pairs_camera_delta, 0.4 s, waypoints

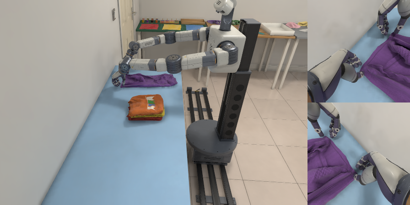R -230 -244 1802, 10 90 42, -94 23 -26, 20, tips 15 29 124, 21 64 125, 4 64 125, -12 64 122, -27 65 109. L -242 -139 1643, 12 76 64, 89 21 -41, 20, tips 15 -29 124, 21 -64 125, 4 -65 125, -12 -65 121, -27 -67 109. Base. Camera 816, 1 -84 -55

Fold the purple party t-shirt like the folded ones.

R: position x=+19 y=-33 z=-40 rotation rx=+1.5 ry=-22.0 rz=-9.0 grip=+4 thumb thumb_x=+0 thumb_y=-2 thumb_z=+0 index index_x=+0 index_y=+2 index_z=+0 middle middle_x=+0 middle_y=+3 middle_z=+0 ring ring_x=+0 ring_y=+4 ring_z=+0 little little_x=+0 little_y=+4 little_z=+0 | L: position x=+21 y=-48 z=-17 rotation rx=-0.9 ry=+15.5 rz=+15.5 grip=+4 thumb thumb_x=+0 thumb_y=+2 thumb_z=+0 index index_x=+0 index_y=-2 index_z=+0 middle middle_x=+0 middle_y=-2 middle_z=+0 ring ring_x=+0 ring_y=-2 ring_z=+0 little little_x=+0 little_y=-3 little_z=+0 | base forward=+0 left=+0 turn_left=+0.0
